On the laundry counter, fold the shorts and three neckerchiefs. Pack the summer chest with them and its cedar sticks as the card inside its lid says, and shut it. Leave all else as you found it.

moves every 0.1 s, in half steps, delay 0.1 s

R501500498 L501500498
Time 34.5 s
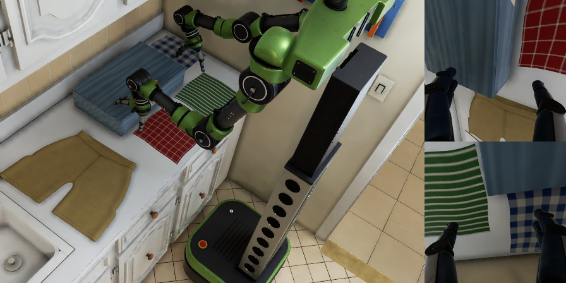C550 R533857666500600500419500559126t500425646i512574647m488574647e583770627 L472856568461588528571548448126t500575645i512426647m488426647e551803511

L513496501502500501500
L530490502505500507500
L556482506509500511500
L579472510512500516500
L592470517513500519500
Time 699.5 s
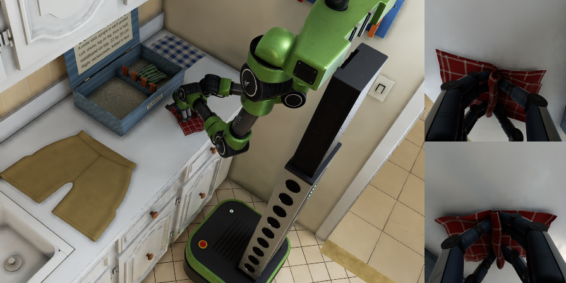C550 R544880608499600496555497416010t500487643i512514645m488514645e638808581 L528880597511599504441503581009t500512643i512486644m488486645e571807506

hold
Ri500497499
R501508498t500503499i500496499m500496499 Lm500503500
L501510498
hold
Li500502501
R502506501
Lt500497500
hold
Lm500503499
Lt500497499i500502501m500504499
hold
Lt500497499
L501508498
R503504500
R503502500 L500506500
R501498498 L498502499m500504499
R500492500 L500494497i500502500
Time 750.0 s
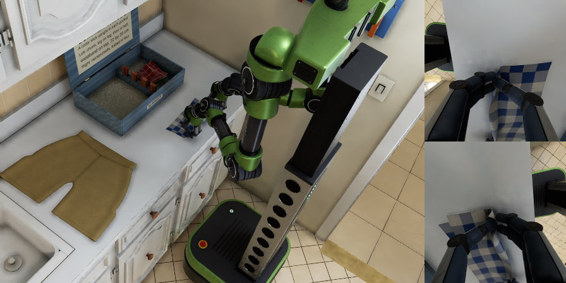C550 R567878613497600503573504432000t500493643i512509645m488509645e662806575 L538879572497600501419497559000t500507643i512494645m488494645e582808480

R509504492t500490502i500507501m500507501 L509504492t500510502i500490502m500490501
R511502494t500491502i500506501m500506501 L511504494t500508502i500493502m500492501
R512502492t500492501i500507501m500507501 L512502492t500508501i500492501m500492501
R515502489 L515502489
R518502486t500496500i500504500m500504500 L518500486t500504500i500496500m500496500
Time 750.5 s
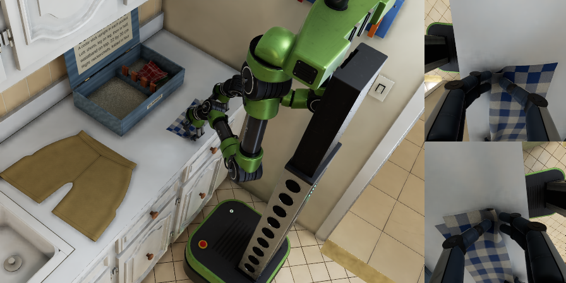C550 R569879611497600503573504432015t500483645i512516646m488516647e665806574 L541879570497600501419497559015t500517645i512484647m488484646e582807478

R522502484t500497500i500503500m500504500 L519500485t500504500i500497500m500496500
R519498487 L518498486
R514494491t500497500i500503500m500503500 L515494489t500503500i500497500m500497500
R511482491 L512484492
R509470492t500496500i500504500m500504500 L509472492t500504500i500495500m500496500
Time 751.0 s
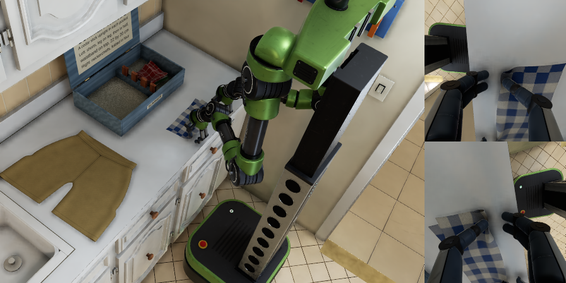C550 R573878609497600503573504432024t500479645i512520647m488521647e669804574 L544878567497600502419497559025t500522645i512480647m488480647e583807474

R505460494498506499500t500495500i500505500m500505500 L508460494m500496500
R502456494498514499500t500496500m500504500 L504450495t500504500i500496500m500496500
R494460495498524499500t500492500i500508500m500508500 L495448493498498499500t500504500i500496500m500495500
R483466495498532499500t500496500i500504500m500504500 L484448488498496496500t500504500i500496500
R470472495497536497500t500490500i500510500m500510500 L470452482498494496500t500505500i500495500m500495500
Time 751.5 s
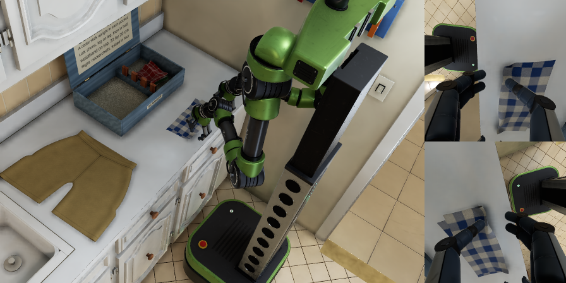C550 R573869607498600503566503425039t500471645i512527647m488527647e669805575 L545868566498600501419497558036t500527645i512474647m488474647e583806472

R463476494497538497500t500497500i500504500m500503500 L460456479497494497500
R457480492497540497500t500490500i500511500m500510500 L446460474497496497500t500506500i500494500m500494500
R454484492498540499500t500497500i500504500m500503500 L436464470497496497500t500503500i500496500m500496500
R453488490498538499500t500489500i500511500m500511500 L423470467497496497500t500506500i500494500m500494500
R455492490497538497500t500497500i500503500m500504500 L416476466497496497500t500503500i500496500m500496500
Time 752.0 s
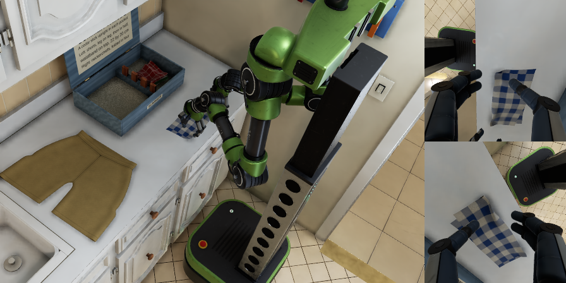C550 R564864606499600501541501409057t500462646i512537647m488536647e656807579 L534859561501600500417501555049t500533645i512468647m488468647e587806474

R460496491497538497500t500490500i500510500m500511500 L420484470497496497500t500505500i500495500m500495500
R463498491498538499500t500497500i500503500m500504500 L435490475
R465502491500538500500t500489500i500511500m500511500 L461496484
R467502489500540500500t500496500i500504500m500504500
R468504491500540500500t500489500i500511500m500511500
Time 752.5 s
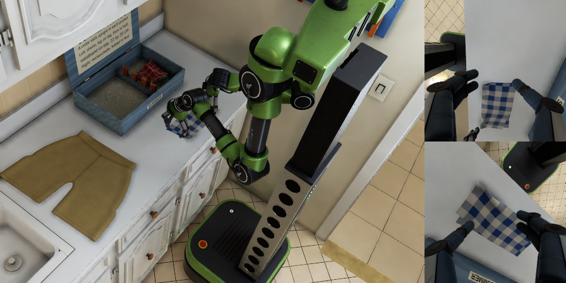C550 R556863604500600500513500401079t500451646i512547647m488548647e643808580 L520855555503600498416503553059t500539645i512463647m488463647e587807480

R468506491500538500500t500496500i500504500m500504500
R470510489500538500500t500489500i500512500m500511500
R470512489500538500500t500495499i500505499m500505499
R470514489498538499500t500488499i500512499m500512499
R470514489498538499500t500495500i500505500m500505500 L501502498
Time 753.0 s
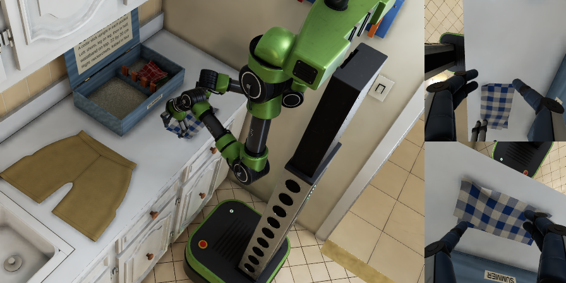C550 R549865602500600500483500401100t500440646i512558647m488558647e631808581 L520855555502600498416503554059t500539645i512462647m488463647e587807480

R471518488500538500500t500488500i500512500m500512500
R472520489500538500500t500497500i500503500m500503500
R477520490500532500500t500491500i500509500m500509500
R483516493500526500500
hold
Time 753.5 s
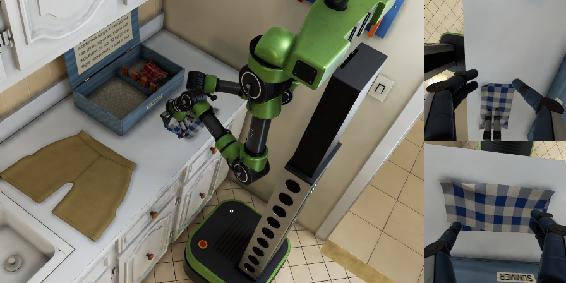C550 R542868599500600500457500410125t500428646i512571647m488571647e620805581 L520855555502600498416503553059t500539645i512462647m488463647e587807480

hold
hold
hold
R501510498
R501518498
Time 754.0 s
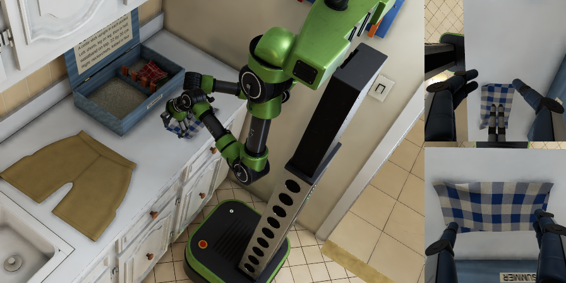C550 R541869599500600500453500412126t500425646i512574647m488574647e619805581 L520855555502600498416503553059t500539645i512462647m488463647e587807480

R501530498
R504536498500502500500
R504542498
R504542498
R503536497
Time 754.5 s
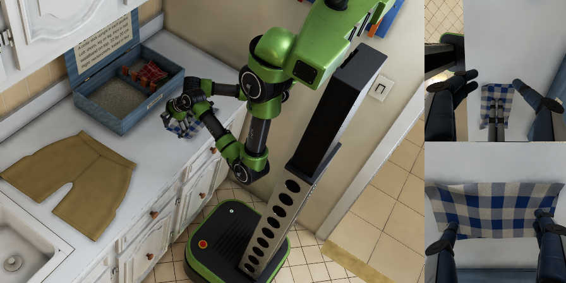C550 R542877599501600500453500412126t500425646i512574647m488574647e618805581 L520855555502600498416503553059t500539645i512462647m488463647e587807480

R503528497
R501518498
hold
hold
hold
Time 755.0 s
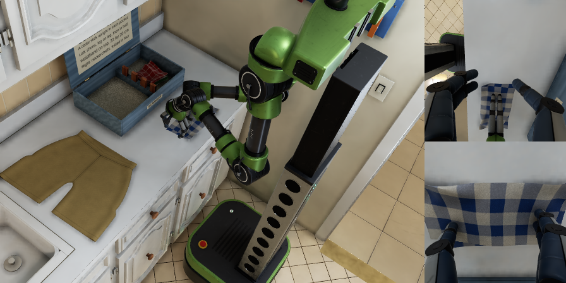C550 R542880599500600500453500412126t500425645i512574647m488574647e617805581 L520855555502600498416503553059t500539645i512462647m488463647e587807480

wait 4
R503504500
R502504501499496502500
R500504500500492500500
R499502502500484500500
R499504502500478500500
R500504503499474502500t500501500
R500502503500472500500
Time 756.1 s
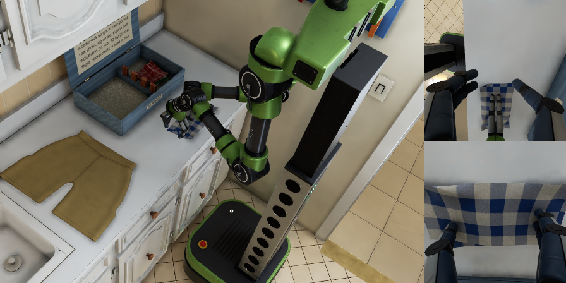C550 R542881599500600499461500408126t500424645i512574647m488574647e619805581 L520855555502600498416503553059t500539645i512462647m488463647e587807480

R499502504500472500500m500499499
R497504503500472500500
R497504503500474500500
R497502503499474502500
R497502503499472502500
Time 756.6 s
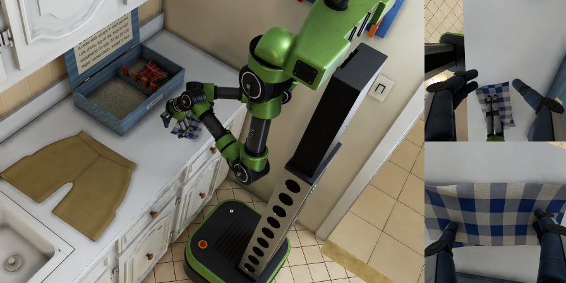C550 R541881600501600500481500402126t500425645i512575647m488573646e621806581 L520855555502600498416503553059t500539645i512462647m488463647e587807480

R499504504499472502500t500501501i500499500m500501501
R500504503500472500500
R500504503500474500500
R497504503500474500500 L500502500
R497502503499472502500m500499500
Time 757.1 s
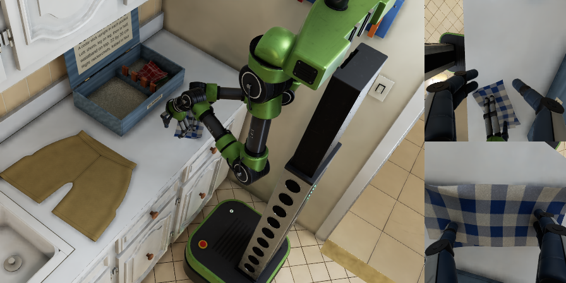C550 R540881600501600500502500400126t500424645i512574647m488575647e625807581 L520855555502600498416503553059t500539645i512462647m488463647e587807480

R497504503499472502500
R499504504499472502500
R497504503500474500500
R499504502500474500500t500502501
R499504502500472500500
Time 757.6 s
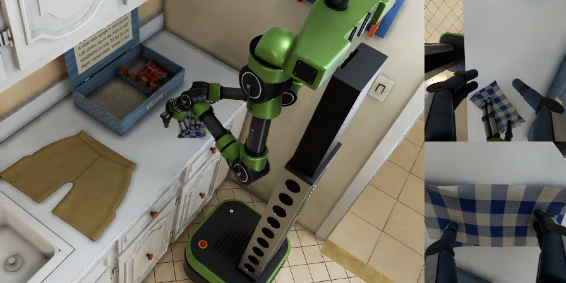C550 R540880601501600500522500402126t500425646i512574647m488574647e628807581 L520855555502600498416503553059t500539645i512462647m488463647e587807480

R499504502499472502500t500502500
R497504503499472502500
R497502503499472502500
R497504503500472500500
R499504504500474500500
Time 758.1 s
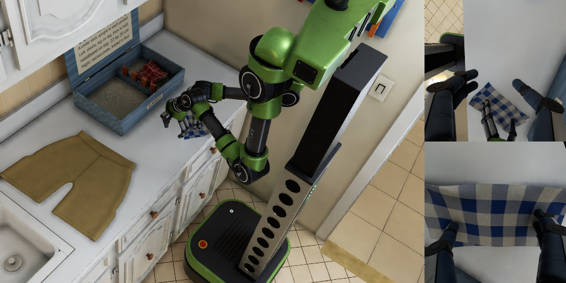C550 R539880602500600500542500409126t500426645i512574647m488574646e631808581 L520855555502600498416503553059t500539645i512462647m488463647e587807480

R500504503500474500500t500499500
R500502503500474500500
R499504502500472500500
R497504503500472500500
R497502503499472502500
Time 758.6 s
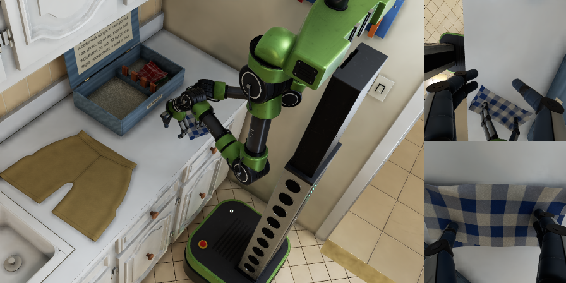C550 R538881603501600500560500420126t500425645i512574647m488574646e633808581 L520855555502600498416503553059t500539645i512462647m488463647e587807480

R499504504500472500500
R497504503500474500500t500501501
R497502503500474500500
R499504502500478500500
R500504503499482502500
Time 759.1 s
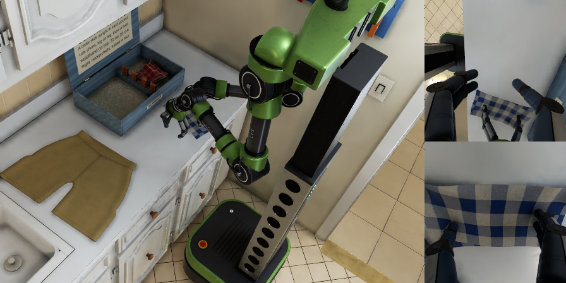C550 R538881604501600500575500433126t500425646i512574647m488574646e634808581 L520855555502600498416503553059t500539645i512462647m488463647e587807480

R500504500498488499500
hold
hold
R501504498500500500500
hold
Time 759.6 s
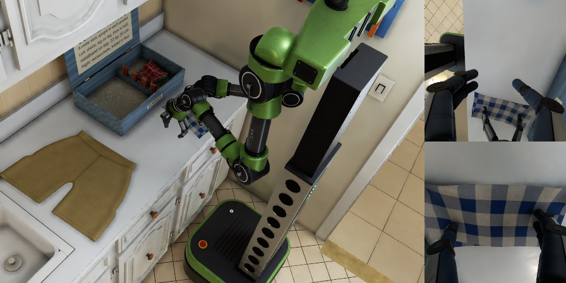C550 R537881604501600500579500439126t500425646i512574647m488574646e635808581 L520855555502600498416503553059t500539645i512462647m488463647e587807480

hold
R500500500t500502500 L502504510
R500494500t500503500i500499500m500499500 L506506521501502498500t500501500i500499500m500499500
R500486500t500504501i500497501m500496501 L510510538503504497500
R501480498t500507502i500494502m500494502 L512512550505506497500t500502500i500498500m500498500
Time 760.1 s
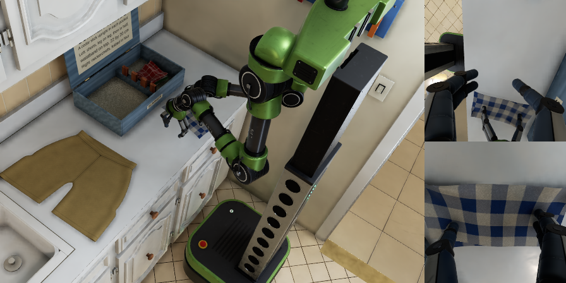C550 R537880604501600500579500439126t500427646i512573647m488573647e635808581 L520856557503600498416503554060t500539645i512462647m488462647e586808481

R503480500499502502500t500508502i500493502m500493502 L512514556505508497500
R503484503497504500500t500501499i500498499m500498499 L514516557505508497500i500498500m500498500
R505486507497506500500t500500498i500499498m500498498 L514518557505508497500t500501500
R509488511497508500500t500504498i500496498m500496498 L514520557505508497500t500501500
R512490516497510500500t500500499i500501500m500501500 L512522556505508497500i500499500m500499500
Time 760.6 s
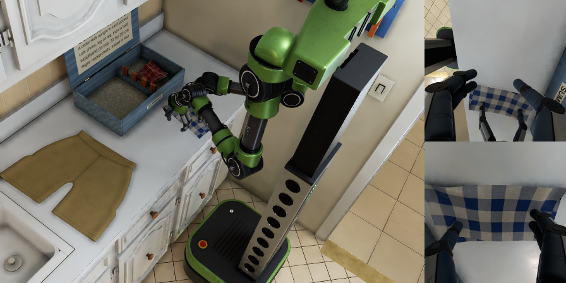C550 R538876604500600499577499437118t500432646i512567647m488567647e636808581 L523859570505600502419503559063t500541645i512460647m488460647e581808487

R517490520497510500500t500505501i500496501m500496501 L514522554505508497500t500501500i500499500m500499500
R517490523497510500500t500504500i500495500m500495500 L515522553505508497500t500501500
R517492523497510500500t500509500i500489500m500489500 L516524554504508498500
R516494522497510500500t500510499i500490499m500490499 L518524558504508498500
R515498519498510499500t500510499i500490499m500489499 L518526561503508497500
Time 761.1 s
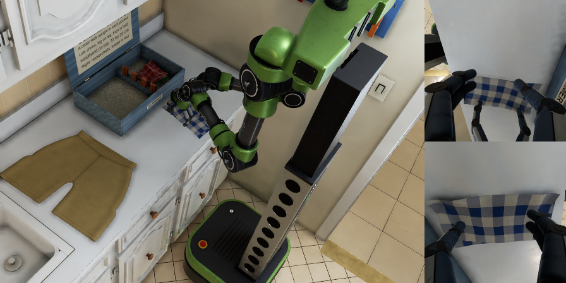C550 R541873609500600497572498431100t500441646i512559647m488558647e638808581 L526864582507600504423503564065t500542645i512460647m488460647e577808494

R514504515t500511500i500489500m500489500 L517526563503508497500
R509510511500504500500t500503500i500498500m500498500 L518530558501506498500
R505516507t500507500i500495500m500495500 L517532550503506500500
R505522504i500495500m500495500 L514536539503506500500
R504524501i500495500 L510542525503506500500
